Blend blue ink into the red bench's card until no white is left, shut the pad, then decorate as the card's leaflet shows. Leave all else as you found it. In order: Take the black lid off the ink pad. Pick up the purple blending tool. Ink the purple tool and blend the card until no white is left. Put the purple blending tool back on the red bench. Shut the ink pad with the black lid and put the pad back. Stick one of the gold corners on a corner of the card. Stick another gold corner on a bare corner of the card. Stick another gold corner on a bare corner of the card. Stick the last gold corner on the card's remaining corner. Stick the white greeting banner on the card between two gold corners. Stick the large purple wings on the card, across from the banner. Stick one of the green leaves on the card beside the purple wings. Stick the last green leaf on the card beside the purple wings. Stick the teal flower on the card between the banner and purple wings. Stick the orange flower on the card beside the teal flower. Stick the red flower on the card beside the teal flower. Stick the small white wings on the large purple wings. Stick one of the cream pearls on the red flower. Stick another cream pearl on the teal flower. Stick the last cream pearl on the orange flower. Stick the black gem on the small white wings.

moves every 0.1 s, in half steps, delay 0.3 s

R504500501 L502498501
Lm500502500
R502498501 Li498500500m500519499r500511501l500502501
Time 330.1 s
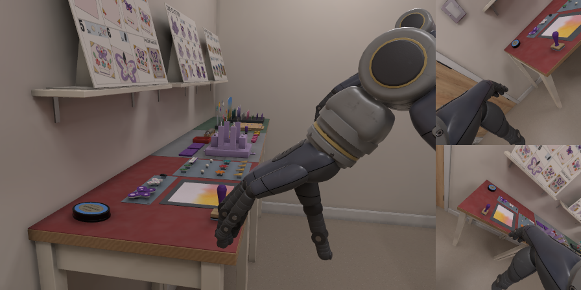C511 R571519429500600500408500539096t515488623i521606624m504606625r487607622l472604602e615521371 L513542342500600500592500461096t515512623i521394624m504394625r487393622l472396602e570539280

R502498501 Li496500500m500544485r500542494l502524507
Li495500500m501554462r502563467l506554496
Lm502539457r503549448l507560468
Li498500500m501516471l504536455
Lm501503489l501509466
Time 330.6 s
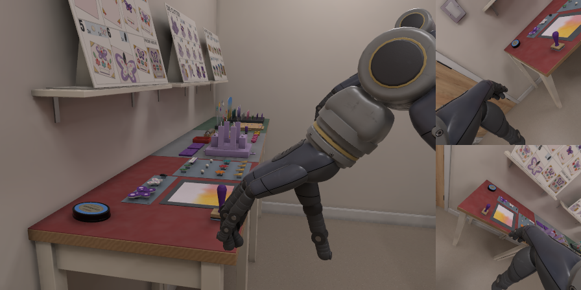C511 R571519429500600500408500539096t515488623i521606624m504606625r487607622l472604602e615521371 L513542342500600500592500461091t515512623i519394624m504418622r487412622l472404606e570539280

Lm501501494r500500496l500499488
Lm500500495r500499495l501500495
Rm500498500 Ll501499497
Ri498500500m500481499r500489501l500498501 Lm500500499l500499497
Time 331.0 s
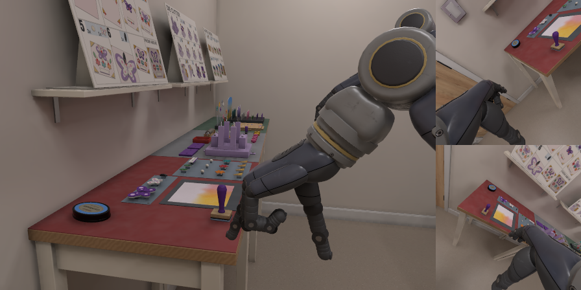C511 R571519429500600500408500539096t515488623i521606624m504606625r487607622l472604602e615521371 L513542342500600500592500461072t515512623i515395624m506456579r490461571l478462565e570539280

Ri496500500m500456485r500458494l502476507
Ri495500500m502446462r502437467l506446496
Rm502461457r503452448l507440467
Ri498500500m502484471l505464455
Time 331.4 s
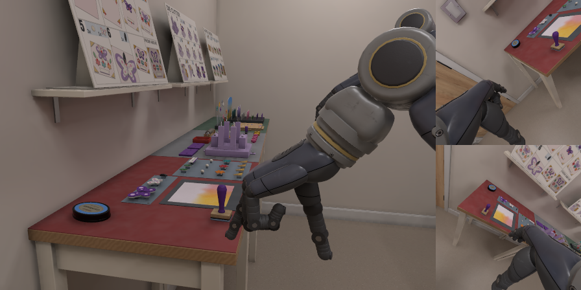C511 R571519429500600500408500539096t515488623i521606624m504600625r487604622l472604603e615521371 L513542342500600500592500461072t515512623i515394624m506456574r490460566l479461560e570539280

Rl501491467
Rm500499494l500501486
Rm500500495r500500498l500501496
R504496501r500500496l500501497 L504494501
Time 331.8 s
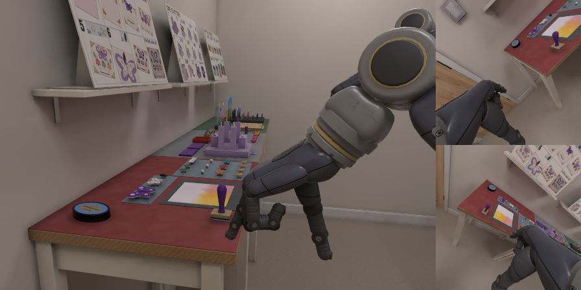C511 R571519429500600500408500540071t515488623i516604624m506544581r490540574l479537575e615521371 L513542342500600500592500461072t515512623i515394624m506457574r490460566l478461560e570539280

R504486501e500488500 L504484501e500488500
R502472501e500472500 L504472501e500474500
R502460501e499462502 L502460501e499462502
R504452501e498454501 L502450501e498454501
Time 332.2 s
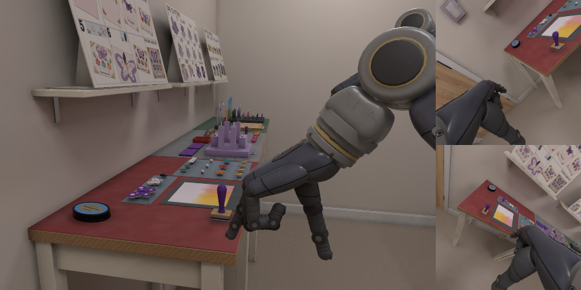C511 R571519429500600500408500539072t515488623i515606624m506543574r490540569l479539561e615521371 L513542342500600500592500461072t515512623i515394624m506457574r490460566l478461560e570539280

R503448503e497452503 L501446502e498452501
R504450501e498454501 L503450503e498454501
R502456501e500458500 L504454501e500458500
R502460501e500460500 L502458501e500460500
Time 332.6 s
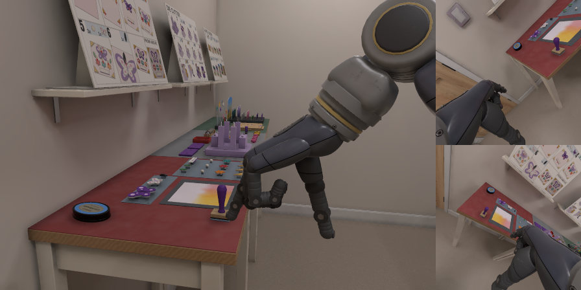C511 R571510429500600500408500539072t515488623i515606624m506543574r490540567l478539560e615513372 L513533342500600500592500461072t515512623i515394624m506457574r490460566l478461560e570531280

R504460501e500460500 L502458501e500462500
R504458501e500460500 L502458501e500460500
R504460501e500460500 L504458501e500460500
R504462501e500464500 L504460501e500462500
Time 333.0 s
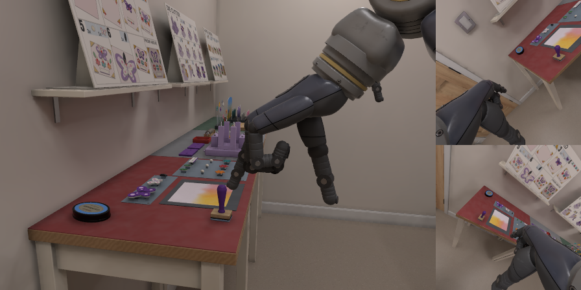C511 R571500429500600500408500539072t515488623i515606624m506543574r490540567l478539560e615503372 L513523343500600500592500461072t515512623i515394624m506457574r490460566l478461560e569521281

R504464501e500466500 L504464501e500466500
R502466501e500468500 L502466501e500468500
R502466501e500466500 L502464501e500468500
R504464501e500466500 L502462501e500466500
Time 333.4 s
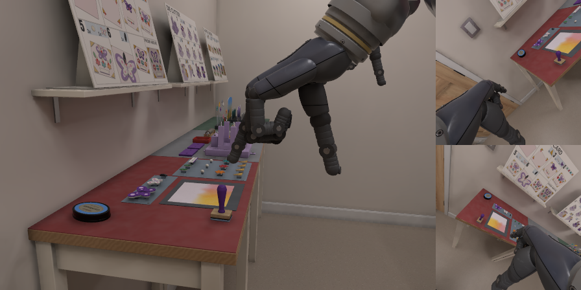C511 R571492429500600500408500539072t515488623i515606624m506543574r490540567l478539560e615494372 L514514343500600500592500461072t515512623i515394624m506457574r490460566l478461560e569512281

R504470501e500470500 L504470501e502470501
R504482501e501480498 L504482501e504480499
hold
hold
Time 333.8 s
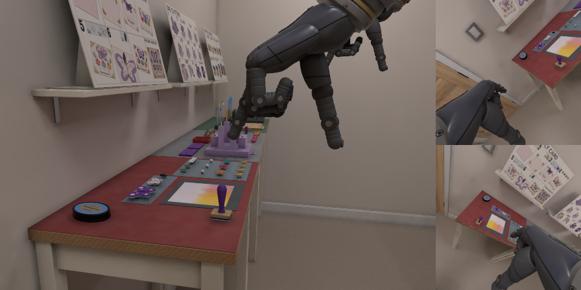C511 R571484429500600500408500539072t515488623i515606624m506543574r490540567l478539560e615486372 L513507342500600500592500461072t515512623i515394624m506457574r490460566l478461560e569504280

hold
hold
hold
R503498503
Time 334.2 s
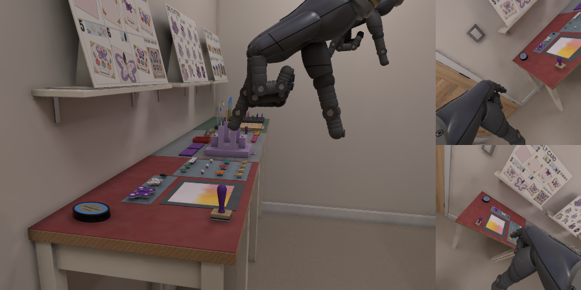C511 R571482429500600500408500539072t515488623i515606624m506543574r490540567l478539560e615484371 L513505342500600500592500461072t515512623i515394624m506457574r490460566l478461560e570502280

R499498504501500502500
R491496503503498505500e492512506
R482496505506496508500e483522514
R475496507509494511500e479530521
R468496509511494512500e476540524
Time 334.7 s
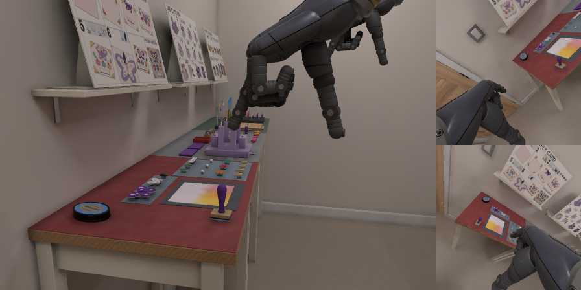C511 R570482429500600500408500539072t515488623i515606624m506543574r490540567l478539560e615484372 L513505342500600500592500461072t515512623i515394624m506457574r490460566l478461560e570502280

R460498509512490514500e471548533
R453500509514486515500e472552535
R450506508516484515500e471560546
R449512503517482513500e473568553
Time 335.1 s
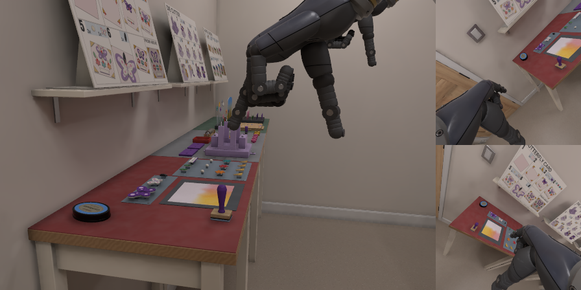C511 R564481431493599507407491536072t515488623i515606624m506543574r490540567l478539560e611490375 L513505342500600500592500461072t515512623i515394624m506457574r490460566l478461560e570502280

R448522501517478512500e477572560
R446534498516474509500e481574569
R449548497513472504500e488576574
R454562494512470502500e498576577
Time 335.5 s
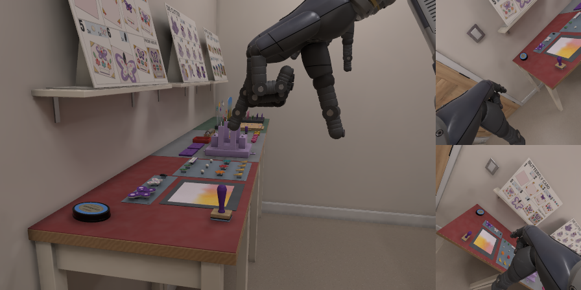C511 R552483432481597517405478522072t515488623i515606624m506543574r490540567l478539560e605503385 L513505342500600500592500461072t515512623i515394624m506457574r490460566l478461560e570502280

R461576490507466498500e510580578
R472590487502466492500e518576579
R485596489497468491500e527572577
R492590491486476492500e530566580
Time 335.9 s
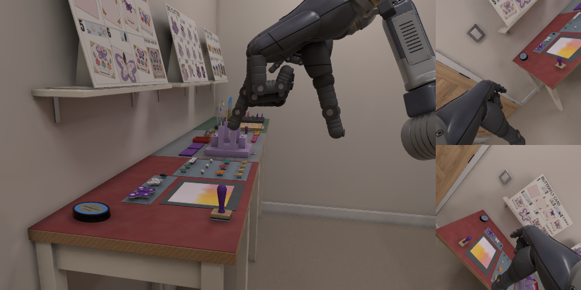C511 R540493431474594524404473499072t515488623i515606624m506543574r490540567l478539560e602520401 L513505342500600500592500461072t515512623i515394624m506457574r490460566l478461560e570502280

R502574494471490493500e531554583
R509564497461500492500e534546581
R518558497455504488500e537538576
R523556494455506484500e538534568
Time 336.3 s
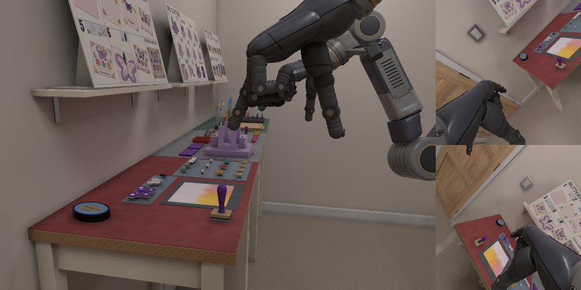C511 R535513428475596516405479478072t515488623i515606624m506543574r490540567l478539560e607535418 L513505342500600500592500461072t515512623i515394624m506457574r490460566l478461560e570502280

R528552492457508483500e541530557
R531546488460506481500e540526546
R531538488463506483500e537520536
R528532490467506484500e533518529
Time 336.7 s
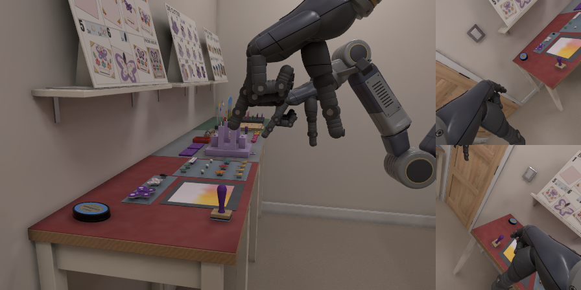C511 R538526426484598486403482486072t515488623i515606624m506543574r490540567l478539560e615544434 L513505343500600500592500461072t515512623i515394624m506457574r490460566l478461560e570502280

R526524491473504486500e527512523
R521516494479504487500e520508517
R514510496486502492500e514506510
R509504499
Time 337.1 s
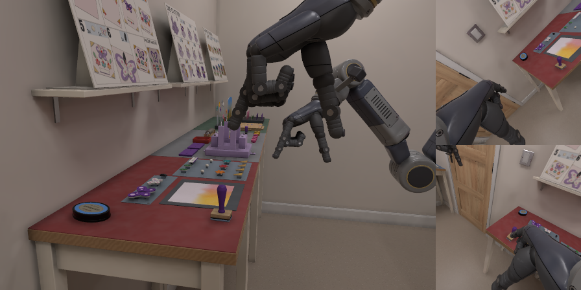C511 R545535422495592460400493495072t515488623i515606624m506543574r490540567l478539560e624549443 L513505342500600500592500461072t515512623i515394624m506457574r490460566l478461560e570502280

R504500499498500499500
hold
hold
hold
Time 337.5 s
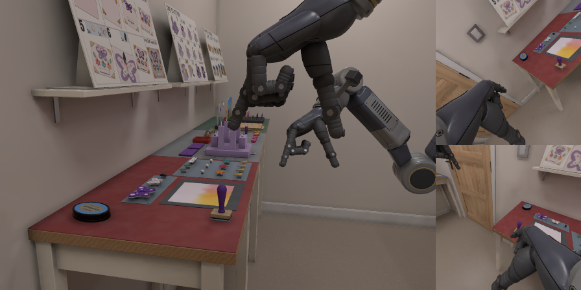C511 R548538421500587450400499497072t515488623i515606624m506543574r490540567l478539560e627551445 L513505342500600500592500461072t515512623i515394624m506457574r490460566l478461560e570502280

hold
R504498501
R506498502
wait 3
B503499501
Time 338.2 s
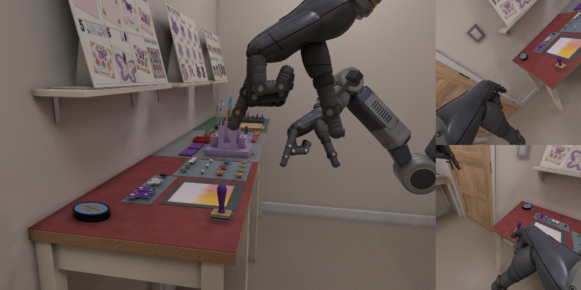C511 R548538421500587450400499497072t515488623i515606624m506543574r490540567l478539560e627551445 L513505342500600500592500461072t515512623i515394624m506457574r490460566l478461560e570502280

B511496504
B520493507
B528489509
B536486512
R501500504 B543484515
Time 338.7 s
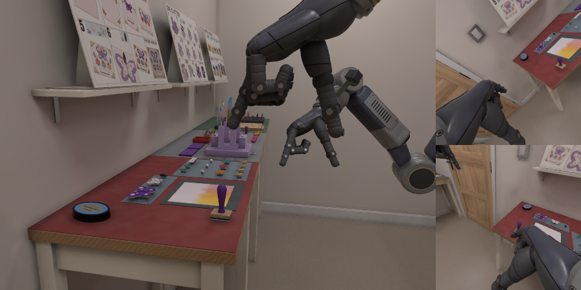C511 R547537421500587450400499497072t515488623i515606624m506543574r490540567l478539560e625551446 L513505342500600500592500461072t515512623i515394624m506457574r490460566l478461560e569502281

B548483516
B553482517
B556480519
B557480520
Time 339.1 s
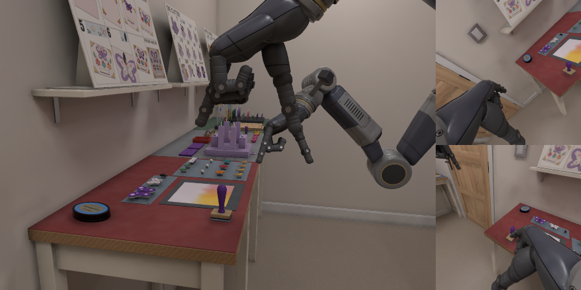C511 R533538429502587450400499493072t515488623i515606624m506543574r490540567l478539560e611551456 L502505349500600500593500464072t515512623i515394624m506457574r490460566l478461560e560502289

B557480519
B556480519
B553481518
B548482516
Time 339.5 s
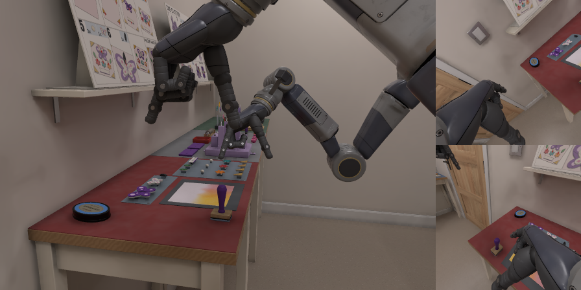C511 R511538438505587450401499488072t515488623i515606624m506543574r490540567l478539560e587551470 L484505357500600500595500470072t515512623i515394624m506457574r490460566l478461560e547502300

B543484514
B536487513
B529490510
B520492507
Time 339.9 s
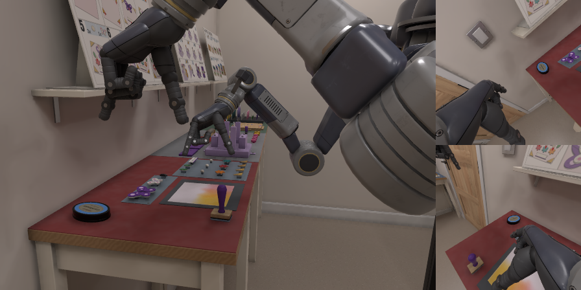C511 R489538447508587451402499482072t515488623i515606624m506543574r490540567l478539560e564551482 L467505364500600500597500475072t515512623i515394624m506457574r490460566l478461560e532502311

B512495504
hold
hold
hold
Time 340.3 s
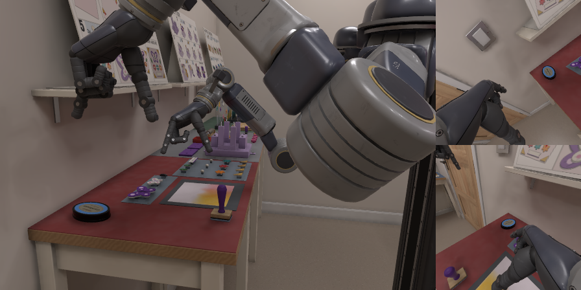C511 R477538451510587451402499479072t515488623i515606624m506543574r490540567l478539560e550551489 L457505368500600500598500478072t515512623i515394624m506457574r490460566l478461560e524502316

hold
hold
hold
hold
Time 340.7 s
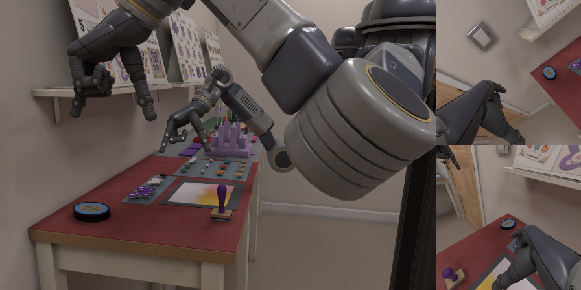C511 R477538451510587451402499479072t515488623i515606624m506543574r490540567l478539560e549551489 L457505367500600500598500478072t515512623i515394624m506457574r490460566l478461560e524502317

hold
R493502504t500502501i500498501 L498508512504492499500t500498501i500502501
R477508508t500510502i500490502 L488520526509484499500t500490502i500510502
R453514511t500506502i500494502r500500499 L476538545515472500500t500490503i500510503m500500499r500500499
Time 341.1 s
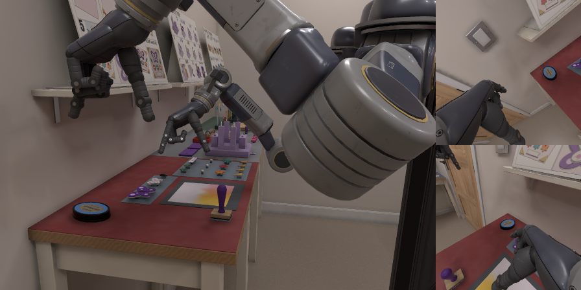C511 R476538451510587451402499479072t515488623i515606624m506543574r490540567l478539560e549551489 L456505368500600500598500478072t515512623i515394624m506457574r490460566l478461560e523502317

R435518516t500520504i500482503m500500498r500500498l501500498 L469554562521460500500t500496501i500501500m500499500r499500500
R428520516t500502500i500501499m500500501r500501500l501500500 L462566576525450501500t500499500i500498499m500499500r500500501
R433520515m500500501 L458574583528444504500t500500499i500498499m500500501r500500501
R450514512i500505498r500500501l500500501 L459576588528440511500i500497499m500501500e470552558
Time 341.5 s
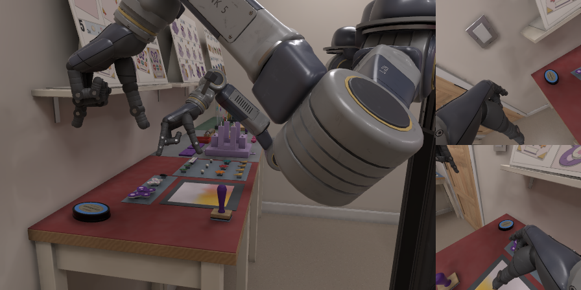C511 R470540452510587451402499479060t515494625i515596627m506543574r490540566l478539560e547549490 L453510373500600507600500490059t515505625i515405627m506457574r490460566l478461560e521505320

R470508508t500499499 L461576586528440513500t500499499
R486502504t500513501i500487501m500500499r500500499l500500499 L460576588526440516500
Rt500501500i499500500m500501500r499500500l500499500 L460578590526440518500t500492501i500499500r500500499
Rt500509500i500490500m500500499r500500499l500500499 L460578590523440522500t500475500i500518501m500500497r500500497l501500498e473544596
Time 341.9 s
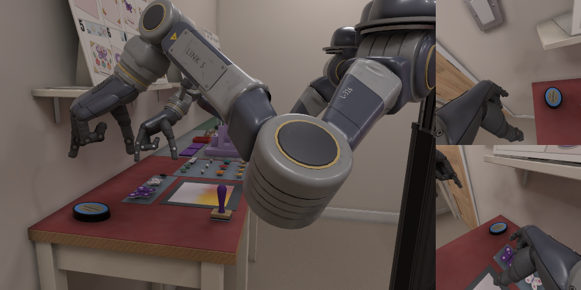C511 R456544455510587451402500479057t515497625i515595626m506543574r490540566l479539560e540544491 L443526391491596526595501531056t515503625i515407627m506456575r490460566l478461560e514516331

Rt500495499i500506499m500500501r500500501l500500501 L462578589520442523500t500501500i500496498m500499500r500499500l501500500e475534601
Ri500506499 L468576578516450522500i500492497m500500501r500500501l500500501e482528599
L475572561511458518500i500489497e490520589
L485558535507474512500e498514556
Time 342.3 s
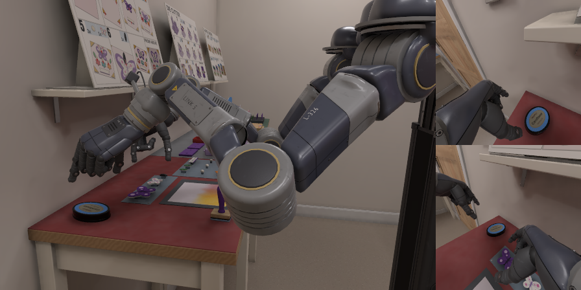C511 R454544456510587451402499479048t515503625i515589626m506544574r490540566l479539559e539543491 L433543411466588534572502569043t515492625i515412628m506457573r490460565l479461559e508527349

Rr500500499 L494540513
L500520500
hold
hold
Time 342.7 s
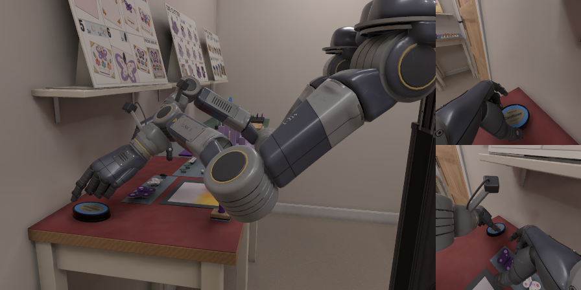C511 R454545456510587451402499479054t515500625i515594625m506544575r490540567l479539560e539543491 L427558424445579528548502588055t515501625i515405625m506457574r490460566l478461560e506532367

hold
hold
hold
R502498499 L502496499
hold
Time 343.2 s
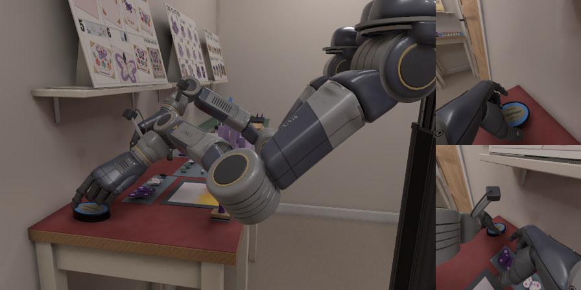C511 R454545456510587451402499479055t515499625i515594625m506544575r490540566l479539560e539543491 L426561424445579528548502588056t515501625i515405625m506457574r490460566l478461560e507533367

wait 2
L502506499500498500500
L502514499
L502524499
L501528498
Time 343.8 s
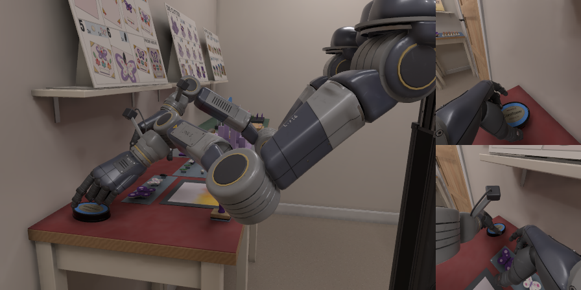C511 R454544456510587451402499479055t515499625i515594625m506544575r490540566l479539560e539543491 L426560424445579528548502588056t515501625i515405625m506457574r490460566l478461560e507533367

L501526498
L502518499
hold
L502500501
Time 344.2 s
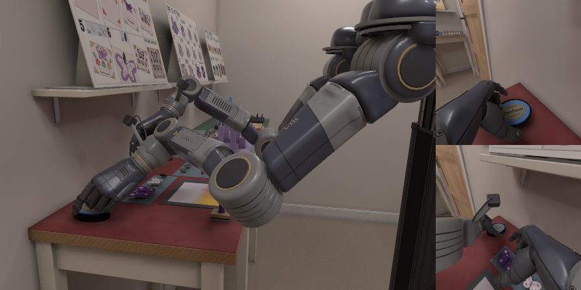C511 R454544456510587451402499479055t515499625i515594625m506544575r490540566l479539560e539543491 L426565424445579527547502588056t515501625i515405625m506457574r490460566l478461560e508534368

hold
hold
Lt500497500i500506501
Lt500496500i500507501
Li500506500
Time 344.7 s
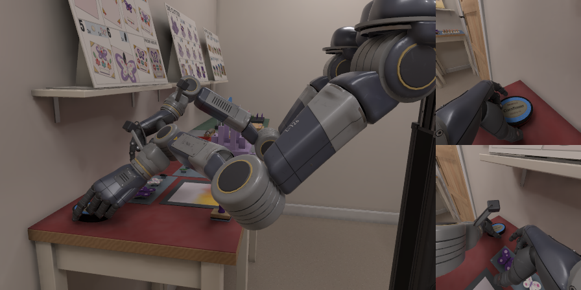C511 R454544456510587451402499479055t515499625i515594625m506544575r490540566l479539560e539543491 L426568424445579527547502588056t515501625i515405625m506457574r490460566l478461560e509535368

Lt500497500i500503500
Lt500497500i500503500
Lt500497500i500504500
Lt500497500
Lt500497500i500504500
Lt500496500i500505500
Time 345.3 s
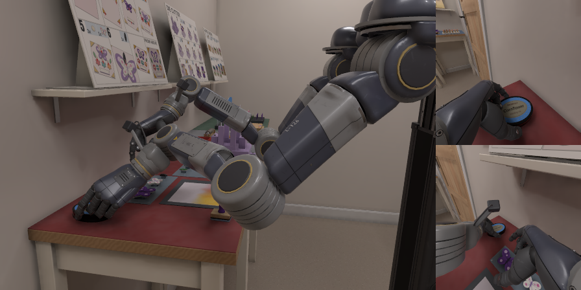C511 R454544456510587451402499479055t515499625i515594625m506544575r490540566l479539560e539543491 L426568424445579527547502588046t516496625i515414626m506457574r490460566l478461560e509535368

Lt500483499i501517498m500500497r500500498l501500498
Lt501471497i502528495r500500497
Lt502468495i503530494m500500497r500500497l501500497
L502496499t502466494i503532493m500500497r500500497
L502484499m500500497r500500497l500500498
R503500497 L504468499i503533493m500500497r500500497l500500498e491488495
R504504489 L518450495501510498500m500500497r500500497l500500498e494488477
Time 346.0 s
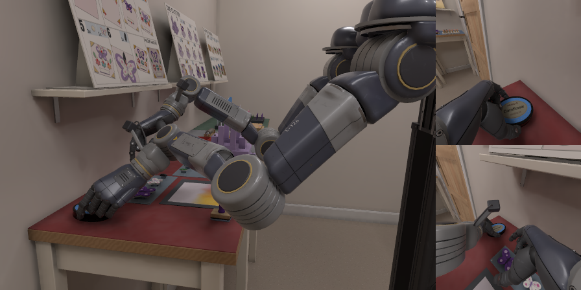C511 R454544456510587451402499479055t515499625i515594625m506544575r490540566l479539560e539543491 L426568424445579527547502588041t515493625i515418625m506457571r490460564l479461558e509535368

R507510477 L536442490499524496500e506494452
R512518460 L569458479495548494500m500500497r500499497l500499498e536512417
R516528442 L601484472492568491500e569526389
R520536422 L615498472490578491500e588522385
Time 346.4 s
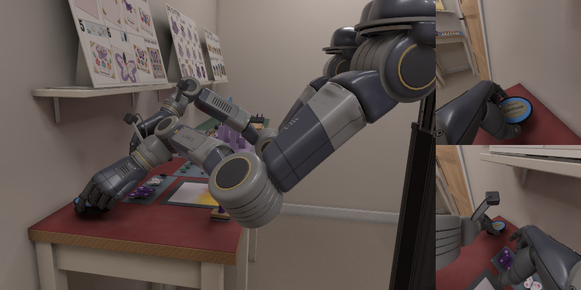C511 R454545455510587451402499479055t515499625i515594625m506544575r490540566l479539560e540544490 L428562423446579529549502587040t515492624i514418625m506457567r490460560l479461555e508534366

R521542412 L614502476490576493500m500499498r499499499l500499498e589506393
R518540420 L596518481491564495500e580498416
R515534436 L569534488492548498500e564496440
R513524458 L537538497496526499500m500499499r500498499e540500471
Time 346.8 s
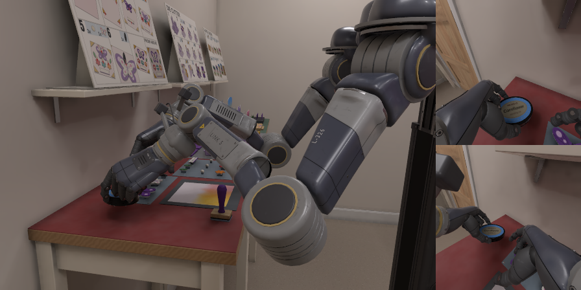C511 R457551442510587451402499479055t515499625i515594625m506544575r490540566l479539560e543547486 L447556419467583544583502556040t515492624i514418625m506457565r490459557l479460553e521537344

R508514473 L513532500
R506506487 L504520501
L502506501501500498500
hold
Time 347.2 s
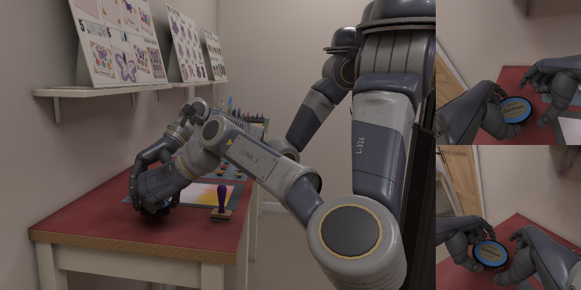C511 R460559428510587451402499479055t515499625i515594625m506544575r490540566l479539560e547550481 L463562416485586548597503524041t515492624i514418625m506455563r490458556l478459551e535537331

hold
hold
hold
R501498502 L501498502
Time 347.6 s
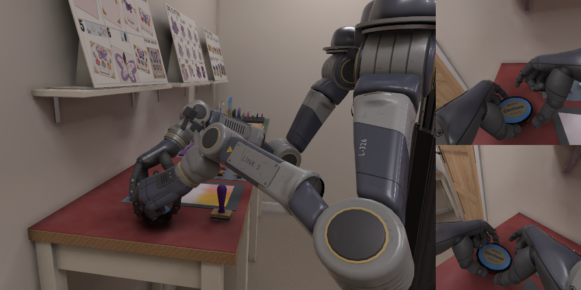C511 R460560426510587451402499479055t515499625i515594625m506544575r490540566l479539560e547550481 L463565416487586548597502524041t515492624i514418625m506455562r490457556l478459551e536538331

hold
L503500503
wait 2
L502498501
R502504501
